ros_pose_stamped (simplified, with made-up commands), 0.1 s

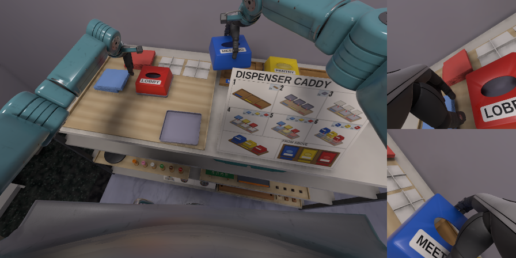R 708 -116 207, 0 0 -100, 99 12 0, 96, tips 16 -23 117, 21 115 119, 4 115 121. L 671 286 116, 0 0 -100, -97 -26 0, 16, tips 15 -25 124, 15 -68 126, 6 -43 75. Base. Camera 121 2 566, 51 2 -86, 4 -100 0
right_pose: {position: {x: 0.7085, y: -0.1163, z: 0.2065}, orientation: {x: 0.665, y: 0.747, z: 0.000, w: 0.001}}
right_gripper: {position: 0.0960}
right_thumb: {thumb_x: 0.0158, thumb_y: -0.0225, thumb_z: 0.1172}
right_index: {index_x: 0.0213, index_y: 0.1151, index_z: 0.1193}
right_middle: {middle_x: 0.0040, middle_y: 0.1153, middle_z: 0.1208}
left_pose: {position: {x: 0.6714, y: 0.2864, z: 0.1162}, orientation: {x: -0.794, y: 0.608, z: 0.000, w: 0.002}}
left_gripper: {position: 0.0163}
left_thumb: {thumb_x: 0.0149, thumb_y: -0.0246, thumb_z: 0.1240}
left_index: {index_x: 0.0151, index_y: -0.0684, index_z: 0.1255}
left_middle: {middle_x: 0.0062, middle_y: -0.0433, middle_z: 0.0745}
base: {forward: 0.0000, left: 0.0000, turn_left: 0.000}

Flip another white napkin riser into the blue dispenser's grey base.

right_pose: {position: {x: 0.7095, y: -0.1159, z: 0.2061}, orientation: {x: 0.666, y: 0.746, z: -0.001, w: 0.001}}
right_thumb: {thumb_x: 0.0145, thumb_y: -0.0188, thumb_z: 0.1182}
right_index: {index_x: 0.0210, index_y: 0.1065, index_z: 0.1228}
right_middle: {middle_x: 0.0046, middle_y: 0.1101, middle_z: 0.1213}
left_pose: {position: {x: 0.6724, y: 0.2875, z: 0.1152}, orientation: {x: -0.794, y: 0.608, z: 0.001, w: 0.001}}
left_gripper: {position: 0.0165}
left_thumb: {thumb_x: 0.0148, thumb_y: -0.0246, thumb_z: 0.1239}
left_index: {index_x: 0.0148, index_y: -0.0688, index_z: 0.1255}
left_middle: {middle_x: 0.0061, middle_y: -0.0433, middle_z: 0.0747}
base: {forward: 0.0194, left: 0.0269, turn_left: -0.094}
